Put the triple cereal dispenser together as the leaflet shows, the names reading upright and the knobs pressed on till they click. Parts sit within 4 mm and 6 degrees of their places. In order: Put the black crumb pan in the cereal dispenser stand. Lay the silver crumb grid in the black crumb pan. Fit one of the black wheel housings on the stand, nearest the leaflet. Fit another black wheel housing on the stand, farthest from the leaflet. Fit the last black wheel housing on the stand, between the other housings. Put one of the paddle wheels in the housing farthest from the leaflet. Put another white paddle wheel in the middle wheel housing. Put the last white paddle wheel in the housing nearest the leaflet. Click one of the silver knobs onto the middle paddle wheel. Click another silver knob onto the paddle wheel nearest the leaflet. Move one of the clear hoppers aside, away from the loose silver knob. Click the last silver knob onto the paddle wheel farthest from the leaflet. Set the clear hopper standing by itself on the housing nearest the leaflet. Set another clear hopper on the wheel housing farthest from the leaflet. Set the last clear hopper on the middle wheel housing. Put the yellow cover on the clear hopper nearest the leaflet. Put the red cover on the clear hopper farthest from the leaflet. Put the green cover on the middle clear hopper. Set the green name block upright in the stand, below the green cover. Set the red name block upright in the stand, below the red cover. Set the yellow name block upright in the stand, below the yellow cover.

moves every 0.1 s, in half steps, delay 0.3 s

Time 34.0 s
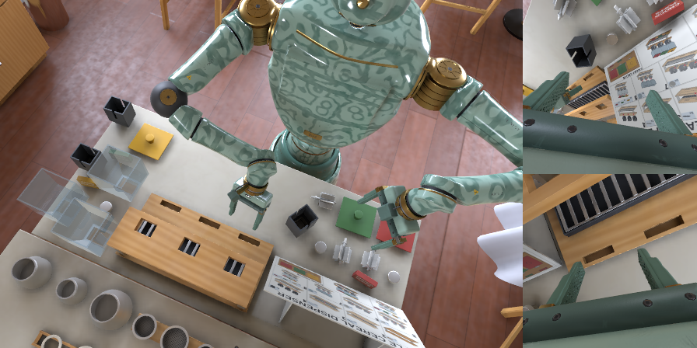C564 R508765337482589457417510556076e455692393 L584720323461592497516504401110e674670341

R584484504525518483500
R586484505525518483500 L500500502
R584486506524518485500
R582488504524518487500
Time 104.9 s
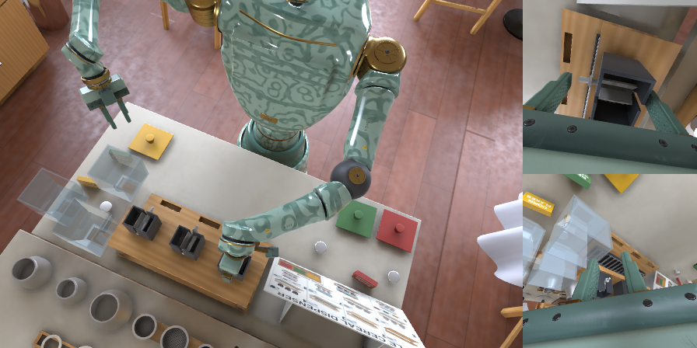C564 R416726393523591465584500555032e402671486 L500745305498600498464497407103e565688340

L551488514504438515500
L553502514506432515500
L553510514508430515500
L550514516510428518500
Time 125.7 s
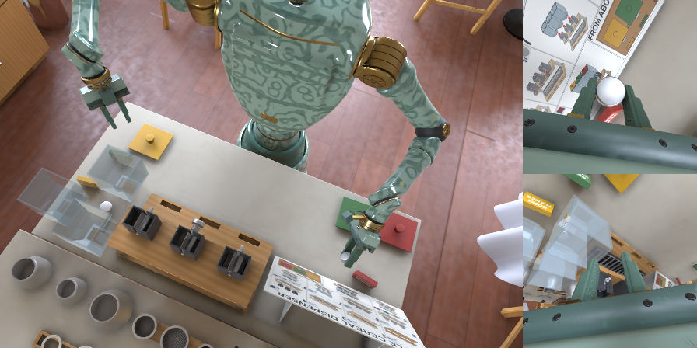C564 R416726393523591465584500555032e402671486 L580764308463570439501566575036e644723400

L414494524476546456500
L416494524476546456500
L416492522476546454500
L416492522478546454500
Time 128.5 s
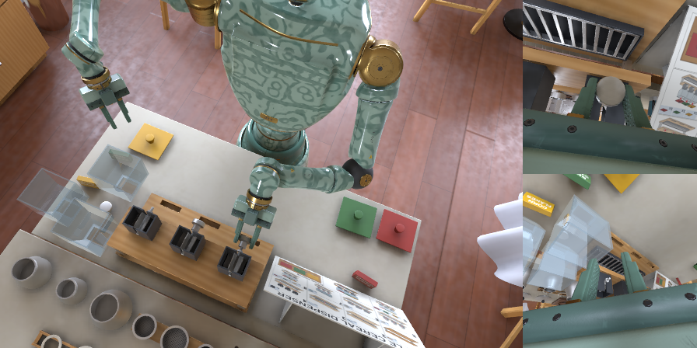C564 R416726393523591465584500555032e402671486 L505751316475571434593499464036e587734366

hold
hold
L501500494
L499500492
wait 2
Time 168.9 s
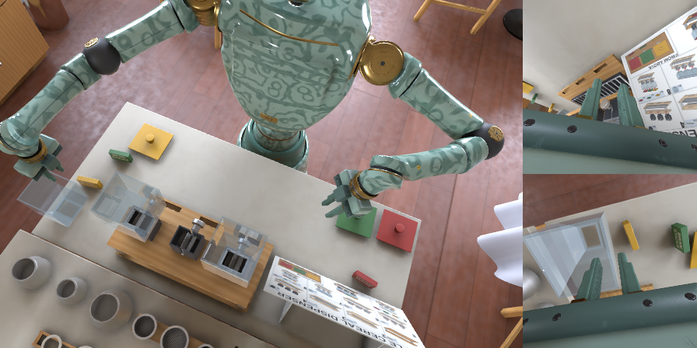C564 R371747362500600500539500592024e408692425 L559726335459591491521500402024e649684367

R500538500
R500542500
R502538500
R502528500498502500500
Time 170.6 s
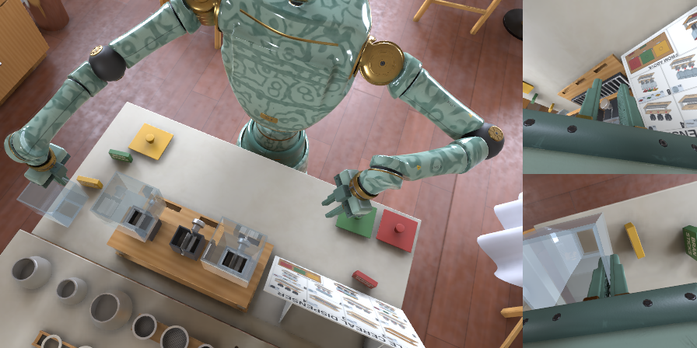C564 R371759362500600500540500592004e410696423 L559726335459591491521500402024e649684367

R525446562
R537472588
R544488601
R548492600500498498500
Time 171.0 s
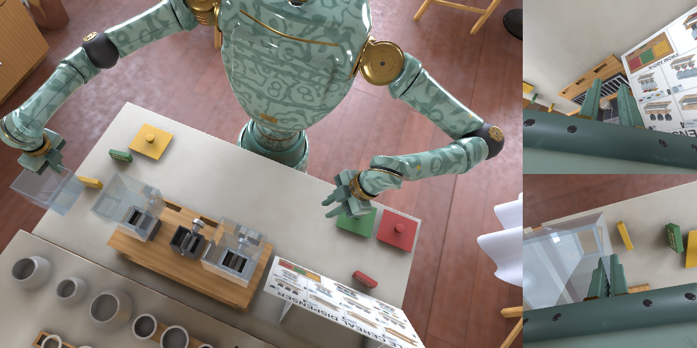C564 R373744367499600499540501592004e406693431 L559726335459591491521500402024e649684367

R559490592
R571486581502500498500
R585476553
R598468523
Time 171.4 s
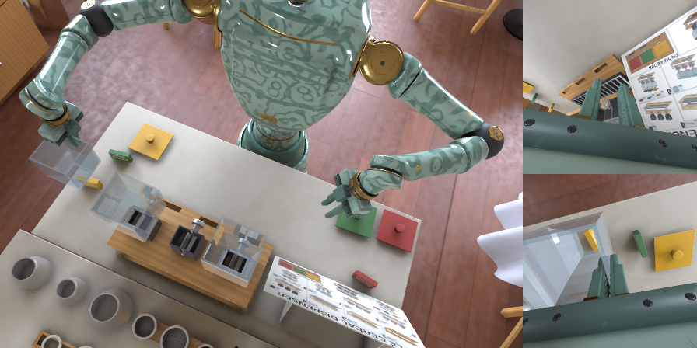C564 R382742388499600499540502592004e399690457 L559726335459591491521500402024e649684367

R602464497
R598462480500498498500
R598460468
R597460462
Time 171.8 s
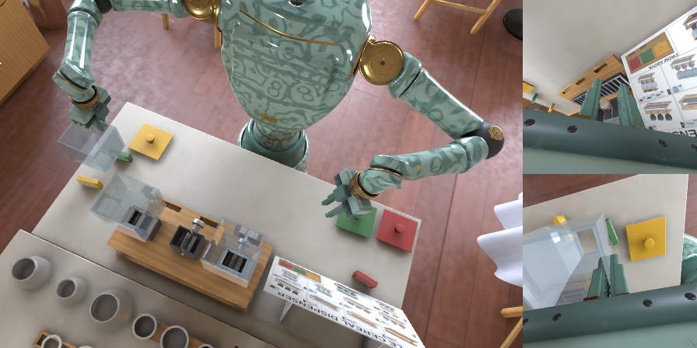C564 R401737397499600500540500592004e399682470 L559726335459591491521500402024e649684367

R595460459
R595460459
R595460459
R595460459
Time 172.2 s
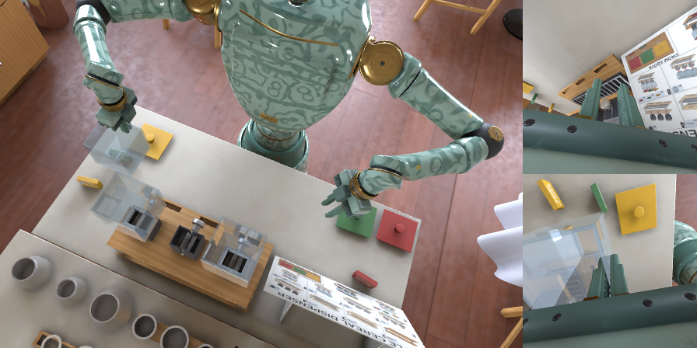C564 R422728390499600501539500592004e398685460 L559726335459591491521499402024e649684367

R593460459
R593460461
R595460461
R593460461
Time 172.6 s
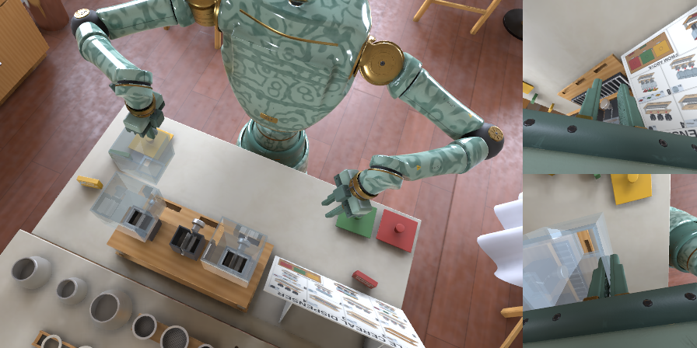C564 R443720382499600501539500592004e400683440 L559726335459591491521499402024e649684367

R591458457496498497500
R590460453e557472415
R581462443
R571464430
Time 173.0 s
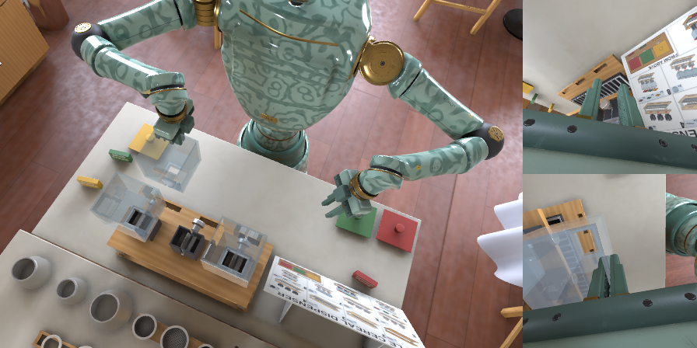C564 R464711373499600501539499592004e408675420 L559726335459591491521499402024e649684367

R545468414
R518476404
R487488397e550510461
R467496398e543520470
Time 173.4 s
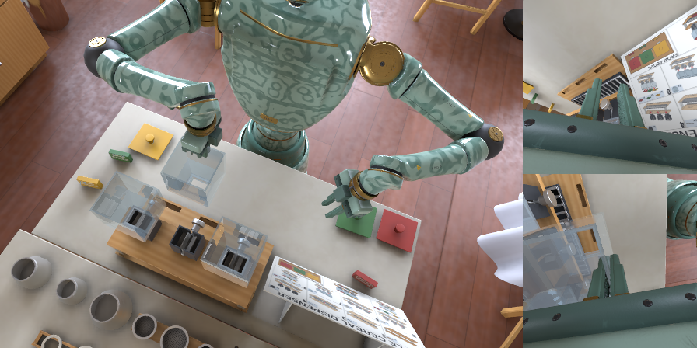C564 R481703359500600501538499592004e422668402 L559726335459591491521499402024e649684367

R459504405e543522472
R462510418
R472524445
R484530473
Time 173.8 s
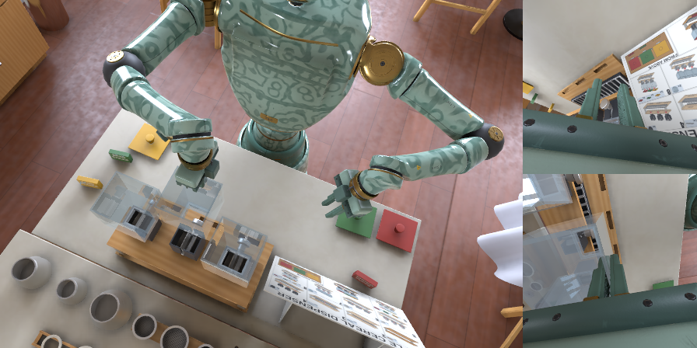C564 R478701337501600501538499592004e434668393 L559726335459591491521499402024e649684367

R491520491
hold
hold
hold
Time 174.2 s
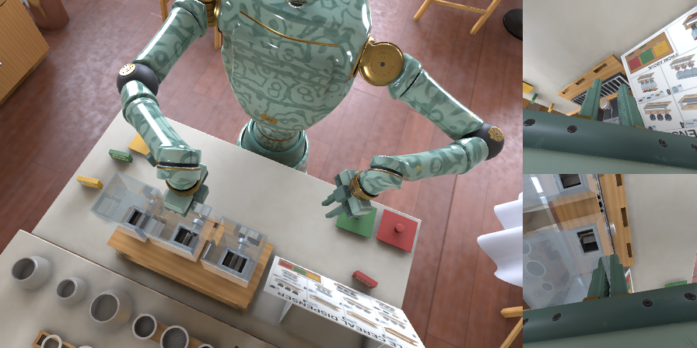C564 R474706327500600500538500592004e441673389 L559726335459591491521499402024e649684367

hold
R498498502
R498498502
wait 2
R502504502
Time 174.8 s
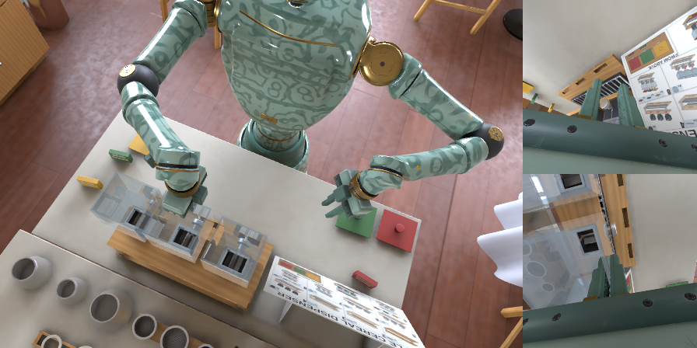C564 R473707327500600500538500592004e441674389 L559726335459591491521500402024e649684367

R502512502500502502500
R502514502
R502514500
R500516500
R500518502
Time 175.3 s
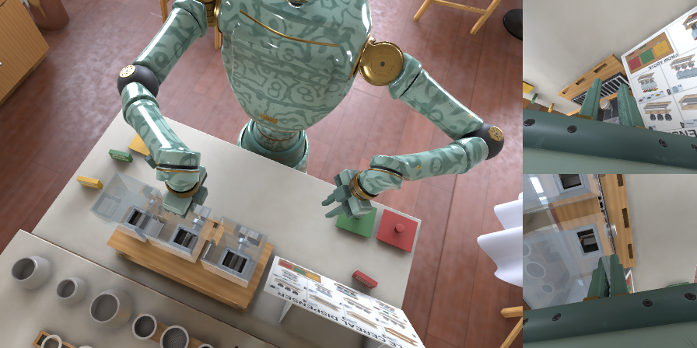C564 R473708327500600500539500592004e441675389 L559726335459591491521500402024e649684367

R500510502
hold
hold
R500502500500500500520
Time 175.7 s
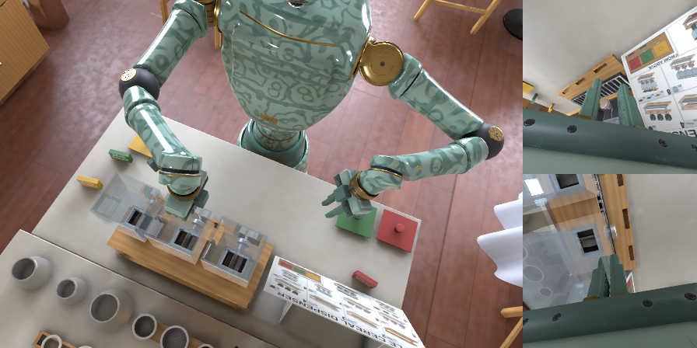C564 R474713327499600500539500592004e441678389 L559726335459591491521500402024e649684367

hold
hold
hold
hold
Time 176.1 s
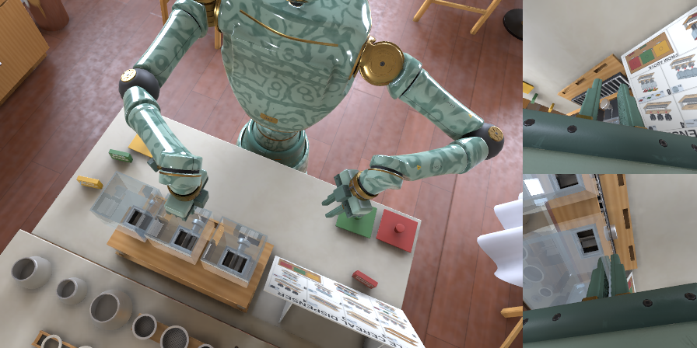C564 R474713327499600500539500592021e440678389 L559726335459591491521500402024e649684367

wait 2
R500500502e494478501
R502500502e490460502
Re489458504
R500498502502500498500e493462505
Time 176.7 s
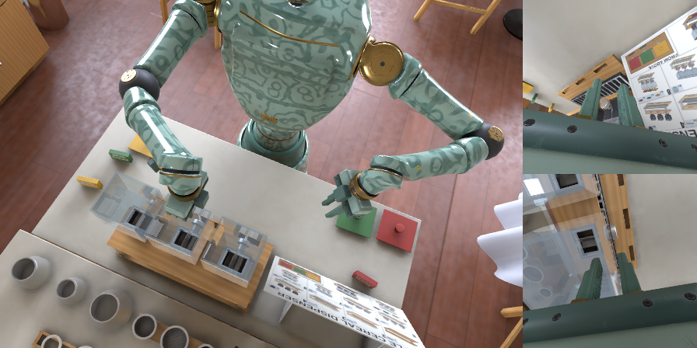C564 R474713327499600500539500592024e441678389 L559726335459591491521500402024e649684367

Re498474502
hold
R500500502
hold
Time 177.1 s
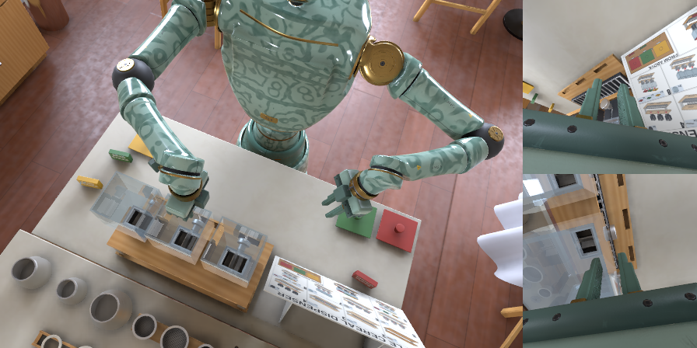C564 R474713327499600500539500592024e439669390 L559726335459591491521500402024e649684367

hold
R500470500
R502440500
R502414502498500500500
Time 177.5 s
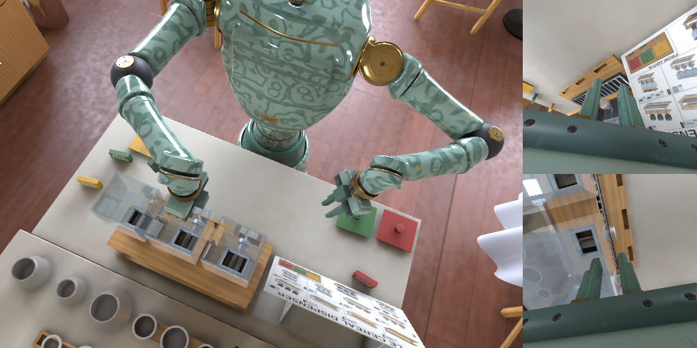C564 R474713327500600501539500592024e438668390 L559726335459591491521500402024e649684367

R499402504498502500500
R492412513498504500500
R484436528496508499526
R470486552494512497500
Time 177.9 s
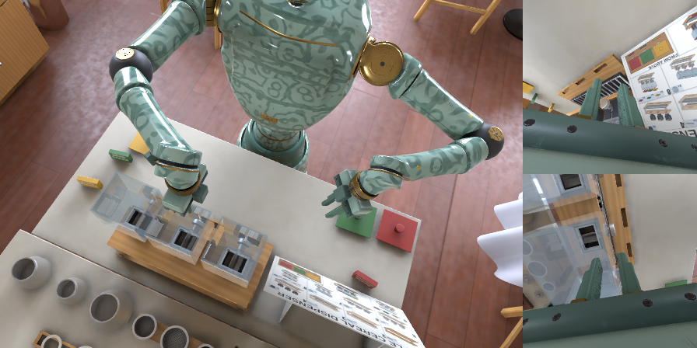C564 R474702327500600500539500592024e440661390 L559726335459591491521500402024e649684367

R459534571493516495500
R454560576491518495500
R457568574493518495500
R461570573493518495500
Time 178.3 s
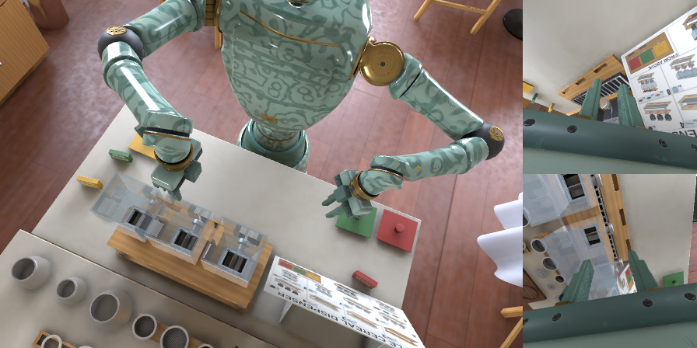C564 R470689333501600496544503590050e433653396 L560726335459591491521500402024e649684367

R461572571493518493500
R461572569493518493500
R461572569493518493500
R461570571493518493500
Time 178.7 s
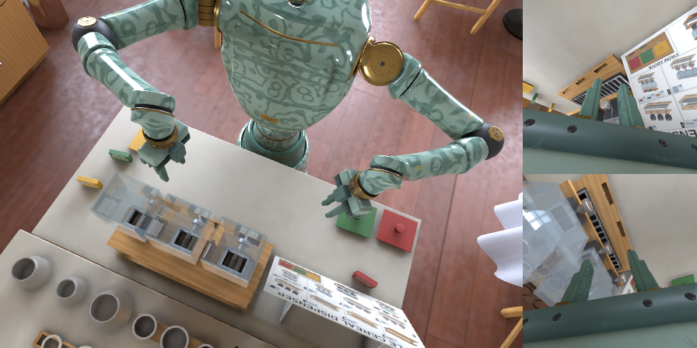C564 R461703349503599489556507582050e414663412 L559726335459591491521500402024e649684367

R461570571493518493500
R461568569493518493500
R461568569493518491500
R461568569493518491500
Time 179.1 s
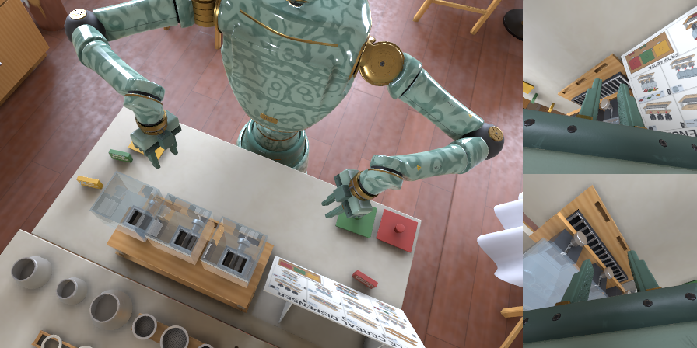C564 R452719364507598482568509573050e402674431 L559726335459591491521500402024e649684367

R461568569493518491500
R461568569493518491500
R461568569493516491500
R461568569493516491500
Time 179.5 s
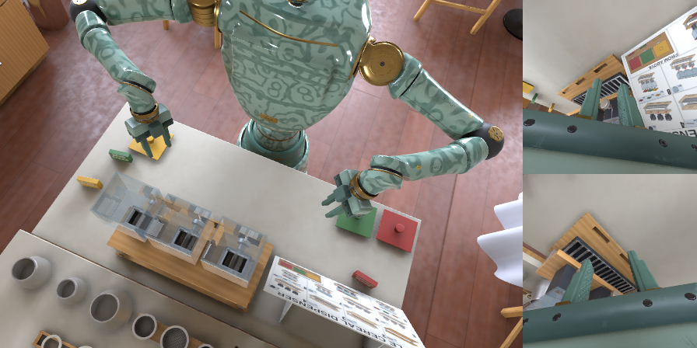C564 R443734379510596475578508562050e398681454 L559726335459591491521500402024e649684367

R462568567493518491500
R462568567494518489500
R462570565494516489500
R463572561493512491500
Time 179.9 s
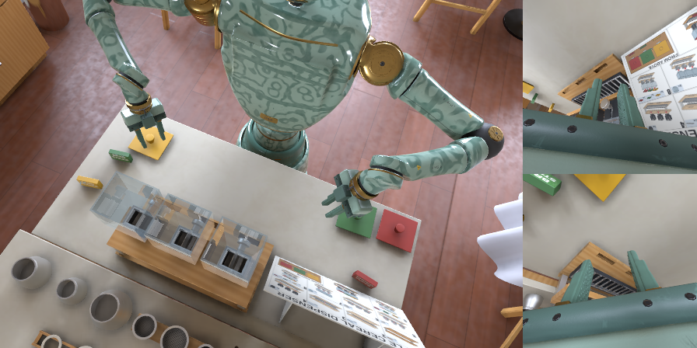C564 R434750394513594468586506551050e399678476 L559726335459591491521500402024e649684367

R467572556495510495500
R478564539498506498500
R489550519
R497526506
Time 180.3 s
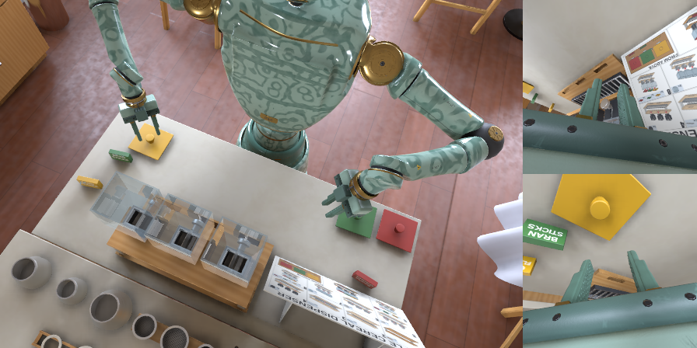C564 R425766408516591462591501541050e402674487 L559726335459591491521500402024e649684367

R500508502
hold
hold
hold
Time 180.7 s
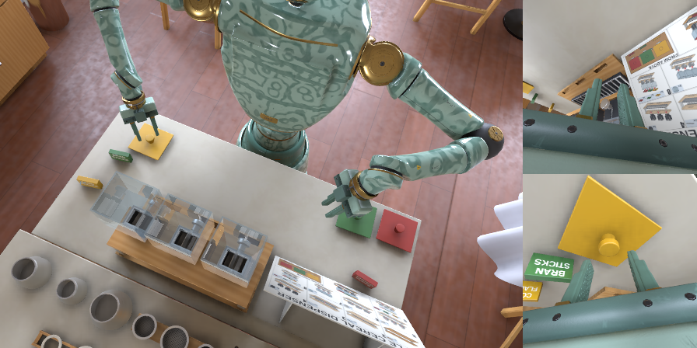C564 R422777413516591461592500539050e402676486 L559726335459591491521500402024e649684367

hold
R502498498
hold
hold
hold
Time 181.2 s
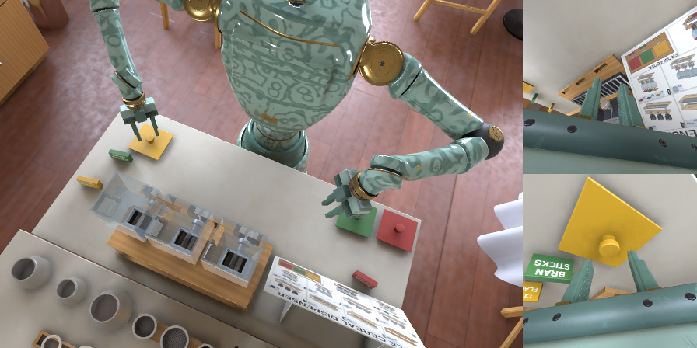C564 R422777413516591461592500539050e402676486 L559726335459591491521500402024e649684367

R500516500500502500500
R500534500
R500538500500502500500
R498532500
R500518502
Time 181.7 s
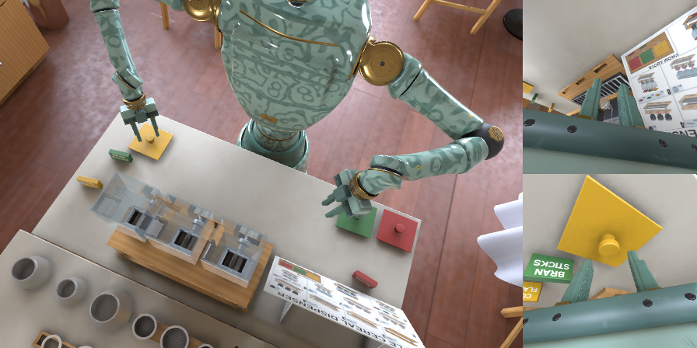C564 R422779413516591461592500538050e402677485 L559726335459591491521499402024e649684367

hold
R500500502500500500460
R500500500500500500460
R500500500500500500460
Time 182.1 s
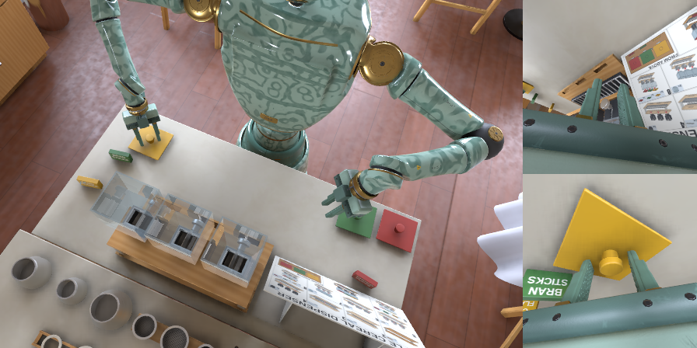C564 R422785413516591461593500537049e401681482 L559726335459591491521500402024e649684367

R500500500500500500490
R500500500500500500490
R500500500500500500490
hold
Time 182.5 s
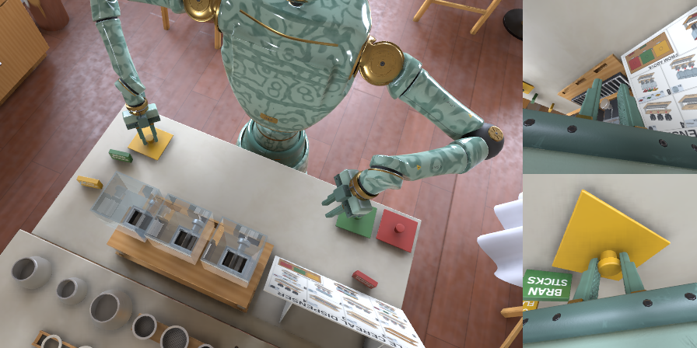C564 R422785413516591461593500537028e401681482 L559726335459591491521500402024e649684367

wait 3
R500472500
R500440500
R502414500
R502400500
R502392500
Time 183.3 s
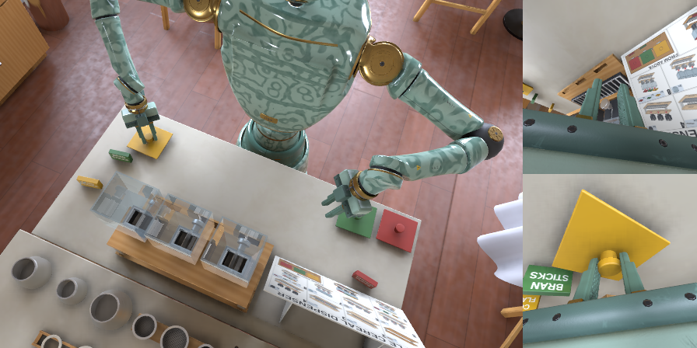C564 R422781413516591461593500537028e401680483 L559726335459591491521500402024e649684367

R504390501
R504392501e529458549
R502392500e531464547
R502392500
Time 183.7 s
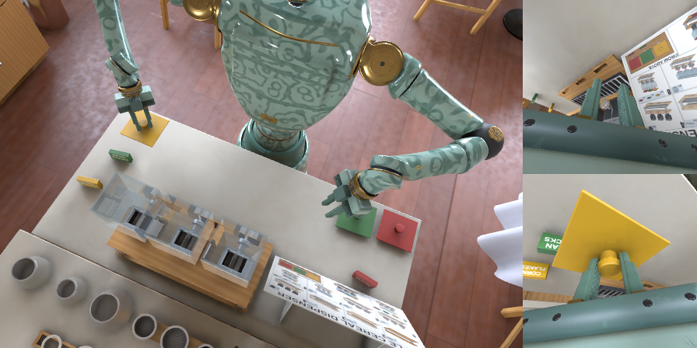C564 R422759413515591461593500537028e405668492 L559726335459591491521500402024e649684367

R502394500500498500500
R502392500
R505392497
R513398480e500496498
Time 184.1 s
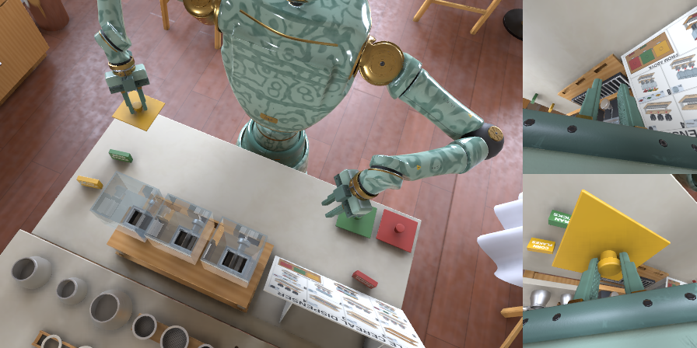C564 R422735414515591461593500537028e411658502 L559726335459591491521500402024e649684367

R524408461
R537428441
R550446424500498500500
R555462413
